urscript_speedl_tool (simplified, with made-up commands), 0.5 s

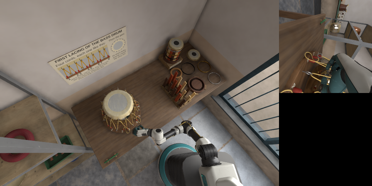R 9 1291 207, -52 49 70, -82 -5 -57, 12, tips 18 28 106, 17 66 108, 7 43 74, -10 41 66, -22 39 60. Base. Camera 1405, 3 92 38, 100 -3 0

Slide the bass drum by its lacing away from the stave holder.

speedl(in_tool([0.012, -0.081, 0.075, 0.20, 0.01, 0.00]), a=5)
rq_move(224)
set_thumb([0.000, 0.000, 0.000])
set_index([0.000, 0.000, 0.000])
set_middle([0.000, 0.000, 0.000])
set_ring([0.000, 0.000, 0.000])
set_little([0.000, 0.000, 0.000])
set_base([0.000, 0.000, 0.000])
